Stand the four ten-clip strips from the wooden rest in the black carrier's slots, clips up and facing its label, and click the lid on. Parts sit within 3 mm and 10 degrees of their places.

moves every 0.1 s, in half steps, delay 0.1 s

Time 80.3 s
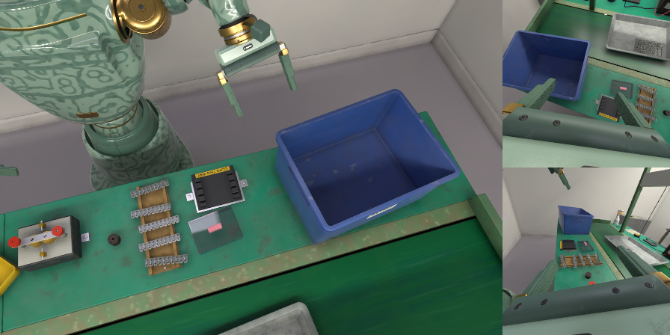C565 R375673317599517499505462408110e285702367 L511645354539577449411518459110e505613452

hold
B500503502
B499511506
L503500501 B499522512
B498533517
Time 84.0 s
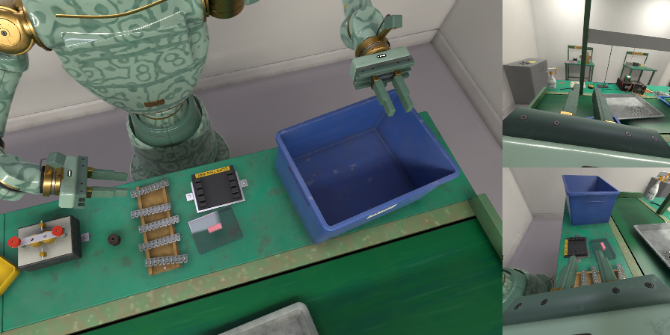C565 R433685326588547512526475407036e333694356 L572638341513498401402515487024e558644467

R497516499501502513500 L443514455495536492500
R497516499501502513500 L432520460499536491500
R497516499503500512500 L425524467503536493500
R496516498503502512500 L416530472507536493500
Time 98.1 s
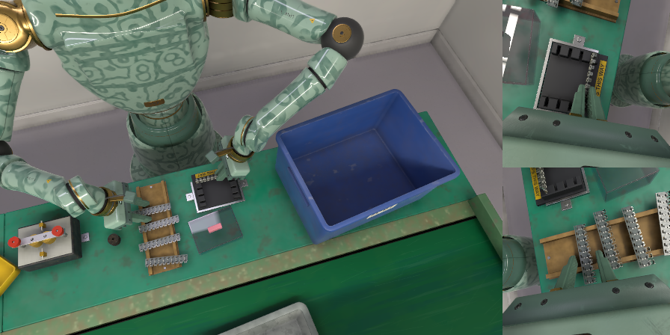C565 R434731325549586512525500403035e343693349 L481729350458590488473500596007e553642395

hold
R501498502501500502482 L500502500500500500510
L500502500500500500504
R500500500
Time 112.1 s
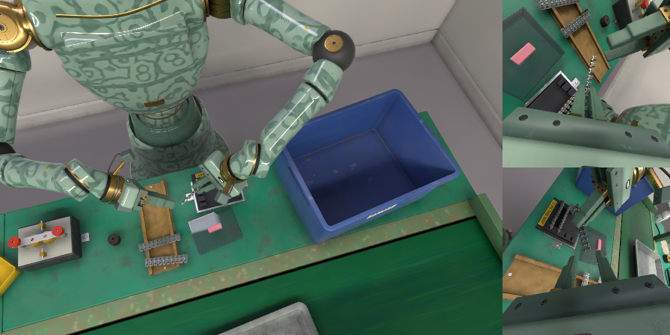C565 R453708322577564499551438441035e345692347 L469713335434575497439449561007e549644388

R482514460524526516500 L522512512480524487500
R488518458524526516500 L522510512480522484500
R491520456523524514500 L522510512480522484500
R490522454523524514500 L522510512482524486500
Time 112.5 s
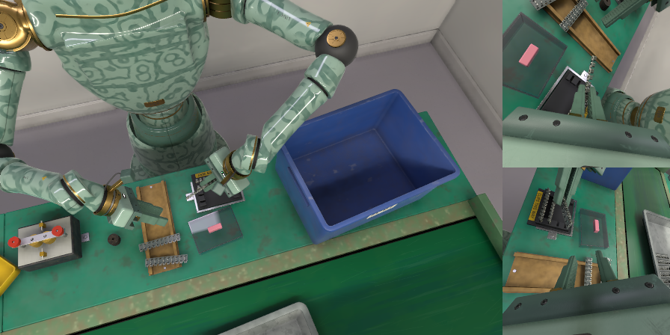C565 R449712313569573498544456422035e349689343 L474716338442582496447466578007e550641390

R490522454524526516500 L522512512482524486500
R491520456524526516500 L523512509480522487500
R491520456523526514500 L523510509480522487500
R491520456523526514500 L521510511482522486500e504482507
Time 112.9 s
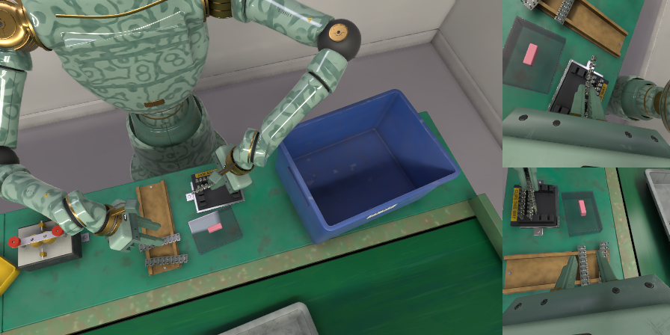C565 R447717303560580500531476408035e354686339 L479719340450586493459484590007e551639392

R491520456523526514500 L518514510483520487500e503484505
R493520459523524514500 L516516507485516488500
R494514471518518510500 L510516505490510492500
R495508482511512507500 L505512504495506496500
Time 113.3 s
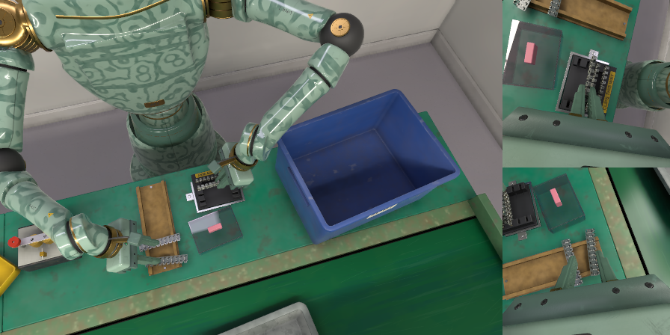C565 R446722294552585504515496401035e362682336 L483722341457590489472498596007e551637392

R496504490505506504500 L502508503
R498502494 L501504502
hold
L498500501
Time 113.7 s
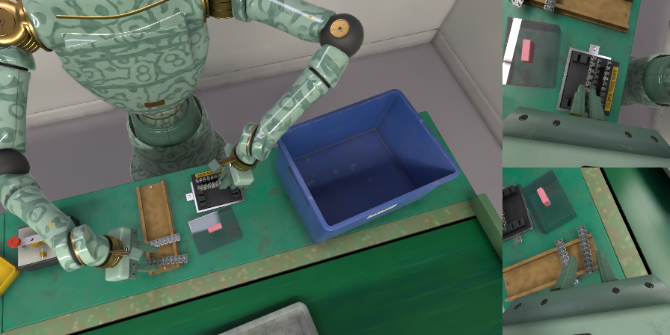C565 R445723291550587506512500401035e363681335 L483724342458590488473500596007e551638392

hold
hold
R501506502 L494506494499500503500
R504514502 L489512490
R507522503 L490514492499500503500
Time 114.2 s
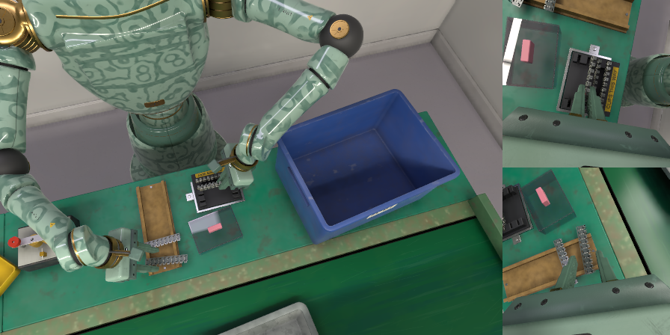C565 R445724291550587505512500401035e364682335 L482725341457589488473500596007e551639391

R507526503 L495510496
R505524504 L500508500
R502518503 L500506500498500501500
R501512502 L501506502
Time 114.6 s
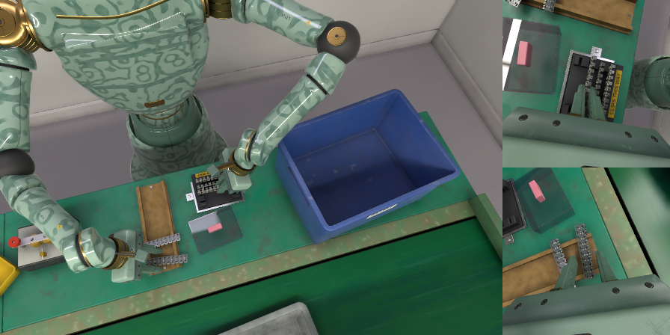C565 R447729292550587506512500401035e365684336 L482727340456589488473500596007e550641390

R500506500 L502506503
R500502500 L501506502
R498502501 L501508502501500497500
R498502501 L498510501502500496500
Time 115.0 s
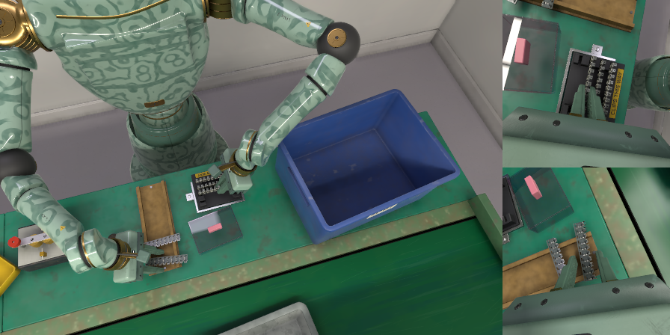C565 R447731292550587506512500401035e365684337 L482729340456589488473500596007e550642390

L498510501502500496500
L498508501
hold
hold
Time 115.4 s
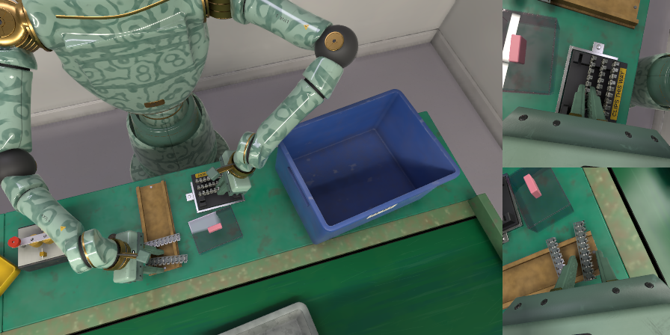C565 R447731292550587506512500401035e365684337 L482730340458590489473500596007e549642389

R500500500500500500482 L500502500500500500510
L500502500500500500504
R501498502
Re505504504
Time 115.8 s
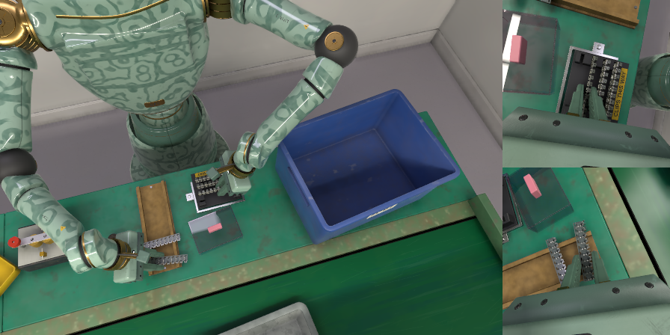C565 R447731292550586506512500401021e365684337 L482730340458590488473500596012e549642389

R500492500 L499494503
R500478500500498500494 L498480501
R502466506496496498500 L499460498500498500500
R505460516492492495500 L499442498504496502500
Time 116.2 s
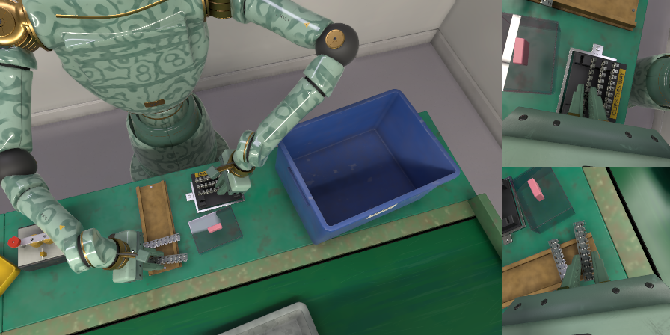C565 R447727292550586505513499401021e365684336 L482726340458590488473500596011e550640390

R508464524486486492500 L497442499508492505513
R513474532481480488500 L493454500513488509500
R515482535480478487500 L492468498515482512500
R517484539477476486500 L491476496517480513500
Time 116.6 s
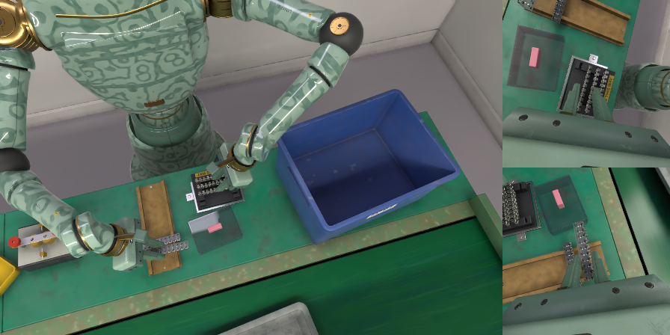C565 R450721298556583501525484405021e360685338 L481716340453588492464490593024e551637392

R517486539477476486500 L491480496518480514500
R517486539478476488500 L491482496518478514500
R517484539478476488500 L491482496518478514500
R516484540479476485500 L491480496518478514500
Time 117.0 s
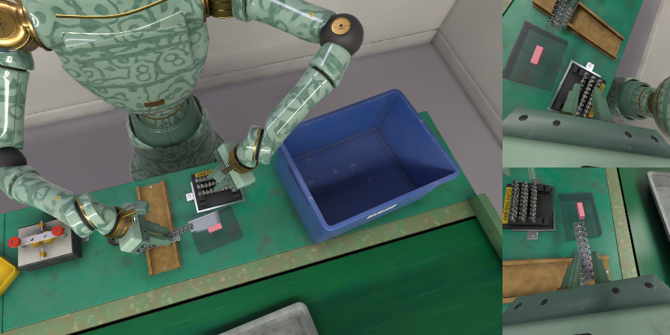C565 R453718307564577498539465415021e355689341 L479712339445584496452473583024e551638393

R516484540479476485500 L491480496520478513500
R516486540477478486500e490518518 L491482496520478513500
R516486540477476486500e492518517 L491480496518478514500
R516484540478476488500 L492480498517478513500
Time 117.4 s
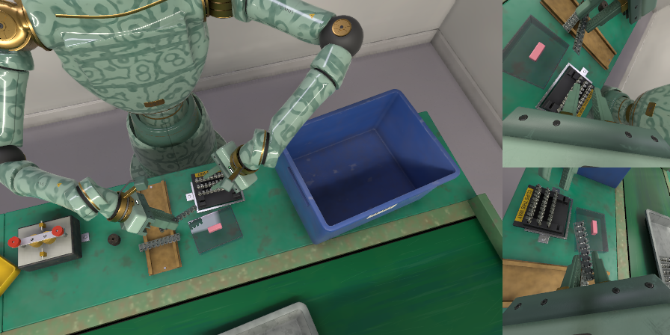C565 R457714315572569498548447430021e352692345 L477708338437578498443456569024e552640393

R517484541478476488500 L491480496517478513500
R518484540477476486500 L490480495518478514500
R516484540479476485500 L490482495518480514500
R516486540480478487500 L486486497516484511500
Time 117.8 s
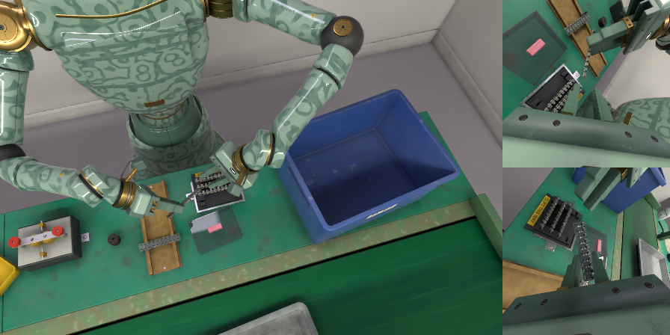C565 R460711324579561500553432450021e351694347 L475704336430572498438441552024e553641394

R511488533481480488500 L483490499511488507500
R508490524487486491500 L483496499506492506500
R505494511492492495500 L488500500502496503500e497496495
R503496508 L494502502
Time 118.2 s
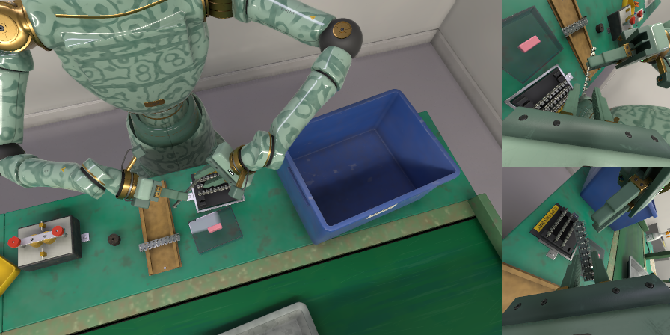C565 R462709329583556503553424463021e350695348 L472703336427569497437436544024e552641393

L496500500
R499498503
R501500502
hold
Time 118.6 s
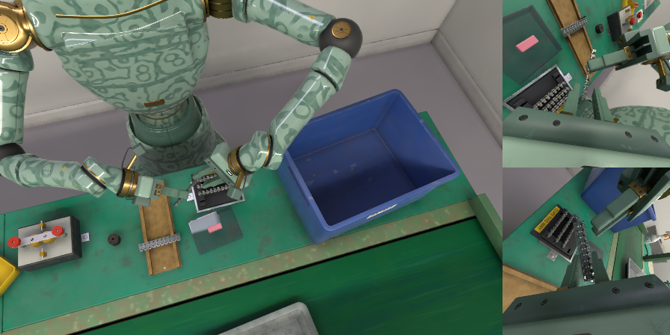C565 R463708330583556503553423464021e350695348 L471703336427569497437436544024e552641392

hold
L487508499
L475518497
L471522495498500501500
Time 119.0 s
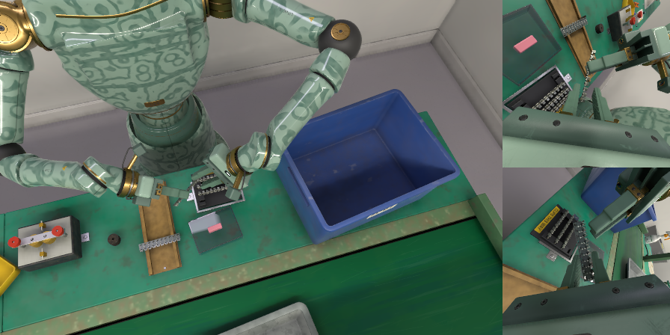C565 R463709330583556503553423464021e350695348 L468705336427569497437436544024e550642391

L473518495
L483510499
hold
hold
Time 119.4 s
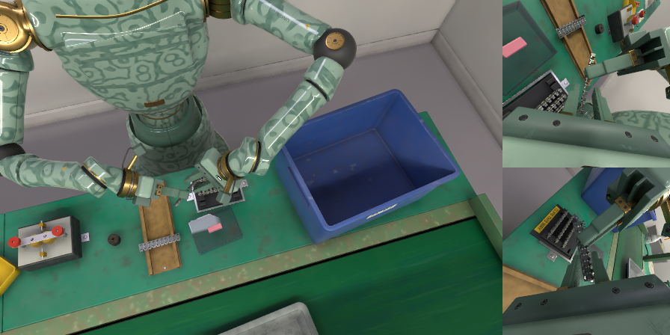C565 R463709330583556503553423464021e350695348 L465708335427568497438436544024e549644388

L500500500500500500476
L500500500
hold
hold
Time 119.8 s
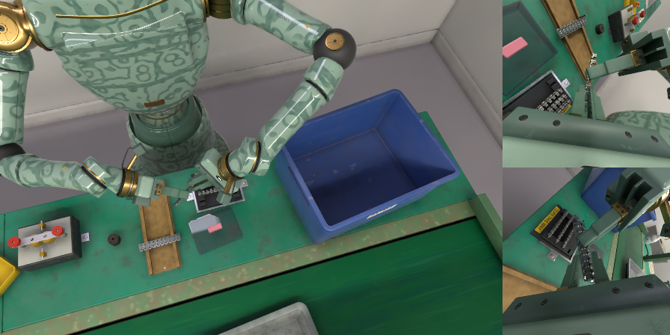C565 R463708330583556503553423464021e350695348 L465708335427568497437436544007e549644388

R500500500500500500514
hold
hold
hold
R498496501
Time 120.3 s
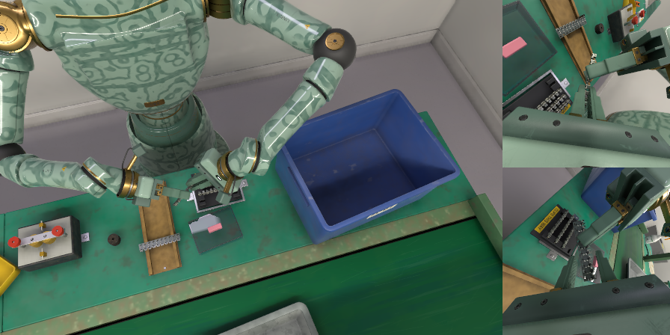C565 R463709330583556503553423464035e350695348 L465708335427568497438436544007e549644388

R485490502 L506504498499502498500
R468484501501502502500 L510508496496504498500
R443476503505504504500 L514512496492508495500
R427472504510506508500 L519514500487512491500
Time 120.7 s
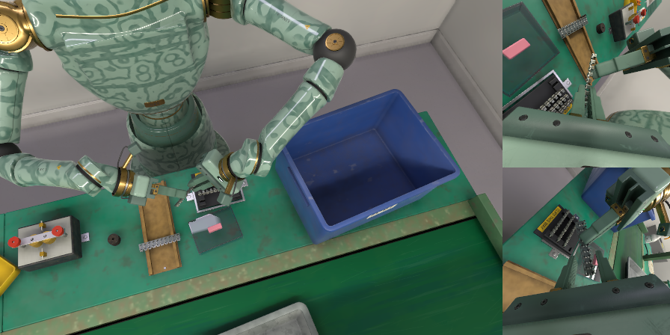C565 R458706330582557503553424462035e344693348 L466709334428569497438437547007e549644388

R437478502515510512500 L521514503485518488500
R462486496518514514494 L522512505482522486500
R500500486522516517500 L522514505480522487500
R531510478523518518500 L522512505482522486500
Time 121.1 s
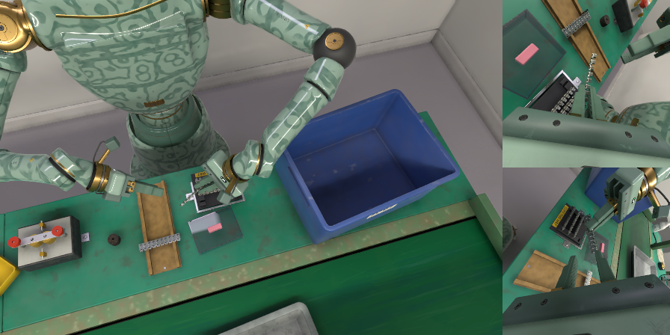C565 R447703329577564503556435449029e340688346 L471713335434575498441450563007e549643389

R546514476523518518500e572498469 L522512505480522484500
R551514475523518518500 L520512506479522485500
R552516477523520518500 L520512506480522487500
R552514474522520519500 L522512505482522486500
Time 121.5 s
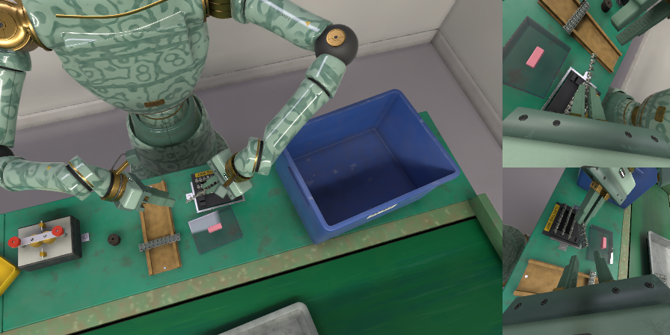C565 R457706324568573506556454431029e356687340 L475716336442581496448466578007e549641389

R551514475522518519500 L522510505482522486500
R552514477522518519500 L519510504480524484500
R552514477523520518500 L521512503480524484500
R551516475523520518500 L521512503480522487500
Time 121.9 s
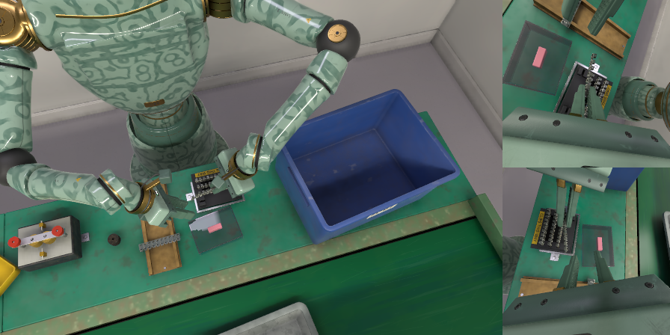C565 R468710318557581511551475418029e373681335 L480718336451587493460484590007e550639390

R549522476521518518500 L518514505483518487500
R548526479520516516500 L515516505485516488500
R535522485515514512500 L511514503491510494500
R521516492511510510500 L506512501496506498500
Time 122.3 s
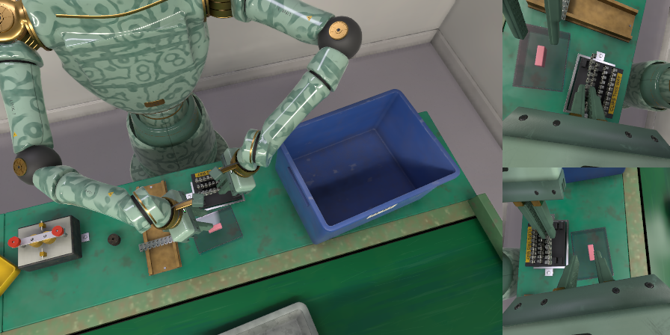C565 R479715313548586518542495409029e389676335 L484722337457590489472498596007e550638391

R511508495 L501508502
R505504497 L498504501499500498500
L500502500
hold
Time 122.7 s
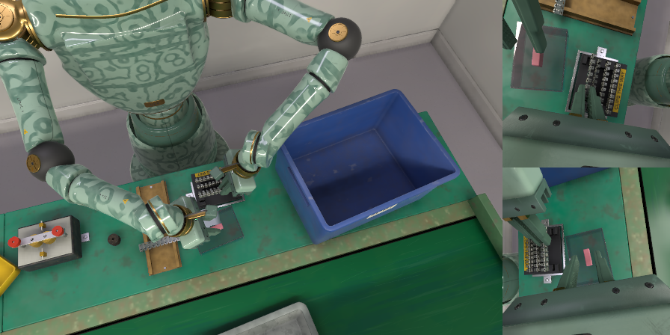C565 R481717312546587519539500408029e392675336 L484723337458590489473500596007e550639391

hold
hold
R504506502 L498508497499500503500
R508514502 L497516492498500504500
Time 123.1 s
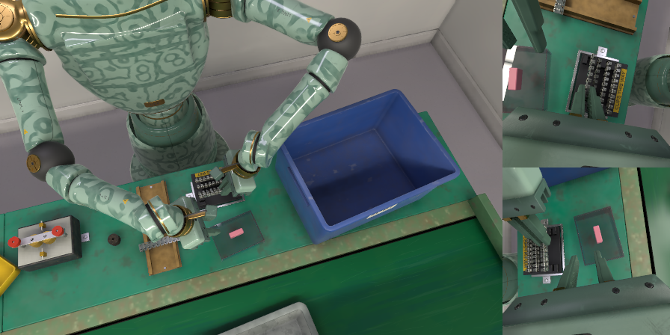C565 R481717312546587519539500408029e393675336 L485724337458590488473500596007e550640390

R513524501500498500500 L498516494498500504500
R514530500 L501508497
R511528503 L501506502499500503500
R504522502 L502504503
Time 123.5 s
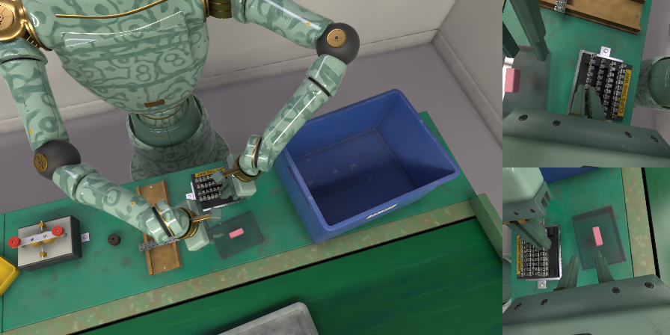C565 R484723312546587520540500408029e397676338 L484727336456589488473500596007e550642390

R500512500 L502506503499500498500e498494497
R500506500 L499508503500500496500
R500504500 L498510501502500496500
R501504502 L497512499
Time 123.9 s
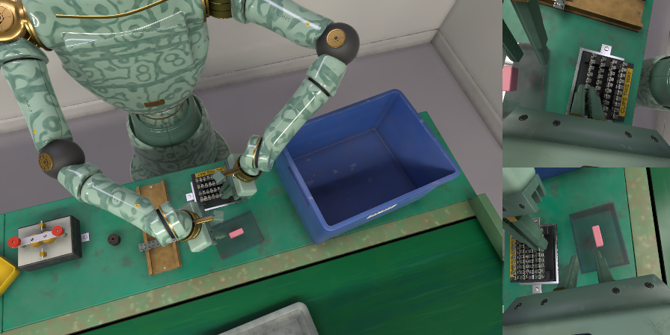C565 R484726312546587519540500408029e397677338 L485728336457589488473501596007e549642389

L497508499501500497500
L500502500499500498500
hold
hold
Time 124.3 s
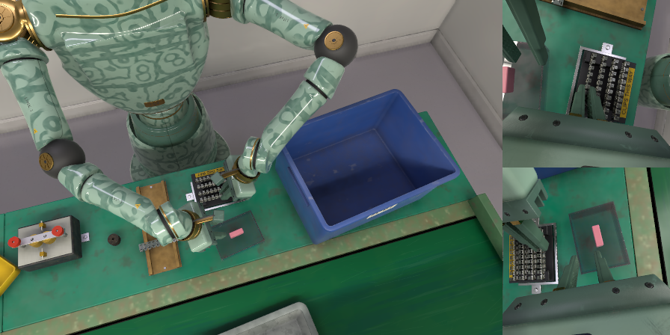C565 R484726312546587519539499408029e397677338 L484729336457590488473500596007e549642389

R491488501 L500502500500500500510
R479474501 L500500500500500500504
R454460503e448504485 L498482501
R430452509e424508484 L499462498
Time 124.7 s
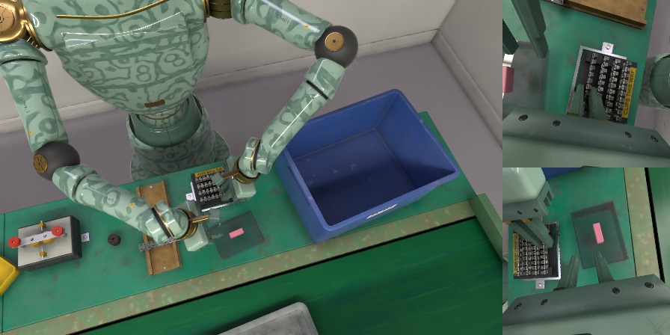C565 R480721312546587519539499408029e391678336 L485728336457590488473500596011e549641389

R410454514 L503448486500498500500
R399460516 L509442469500496500518
R397462517 L517458444499492503500
R397464520 L522478422499486506500
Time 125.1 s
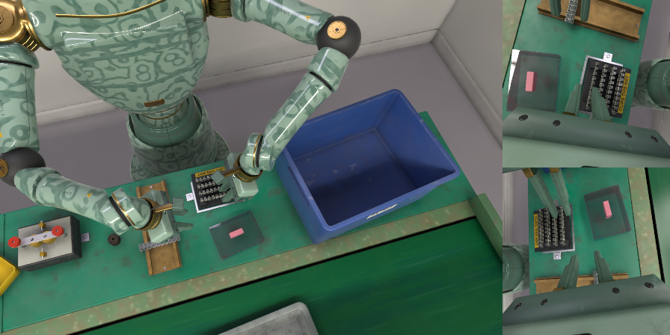C565 R459712315546587518539499408029e369679334 L487718329457589486470500595029e549637389

R397464520e404496506 L524494411498484508500
R403464519e415494511 L523500412497486507500
R423472513 L519504433498488504500
R447480510 L514506458497492502500
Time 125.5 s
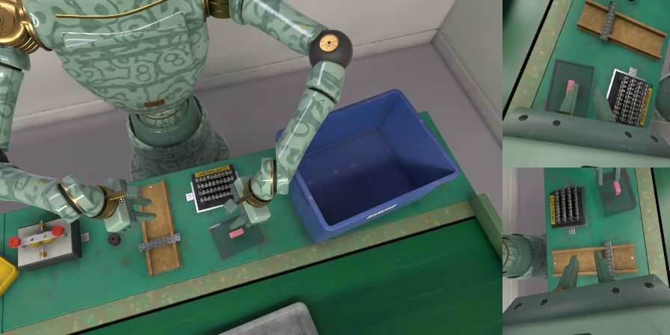C565 R439705319546587519539499408029e350677336 L491717311455587481460499592029e544642383

R474490507 L508504479
R490496504 L505502490498498501500
R498498501
hold
